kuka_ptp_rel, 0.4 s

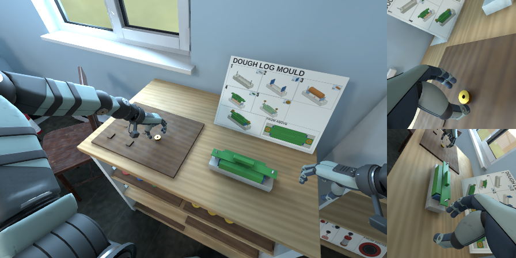R joints 148 52 33 123 28 -18 -76, 438 -176 958, 0 1 -100, 53 85 1, 44, tips 12 11 104, 20 67 105, 5 67 105, -9 34 56. L joints 149 51 -5 106 4 -14 -73, 491 365 870, 1 1 -100, -87 50 0, 45, tips 13 -10 105, 20 -69 106, 5 -68 105, -8 -34 56. Torso joints 667. Base. Head 24 47. Camera 126 33 1400, 62 28 -73, 41 -91 0

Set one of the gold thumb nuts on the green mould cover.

R: PTP_REL {A1 -0.08, A2 0.07, A3 -0.07, A4 0.11, A5 -0.05, A6 0.18, A7 -0.08}
L: PTP_REL {A1 -4.09, A2 1.82, A3 2.27, A4 -0.87, A5 -0.12, A6 1.86, A7 -1.80}
L: GRIP(32.2)
L: SET_thumb({thumb_x 0.1, thumb_y -1.7, thumb_z 0.1})
L: SET_index({index_x 0.0, index_y 3.5, index_z 0.1})
L: SET_middle({middle_x 0.0, middle_y 2.6, middle_z 0.1})
SET_torso({t1 1.1})
